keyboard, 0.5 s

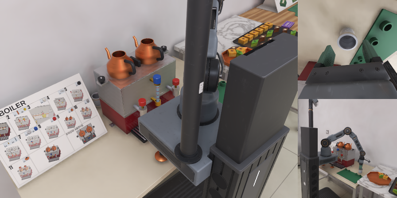R 253 782 1191, 1 100 0, 92 -1 -39, 75. Base. Camera 1604, -3 63 77, 100 5 0

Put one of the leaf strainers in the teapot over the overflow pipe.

> d2 f12 w1
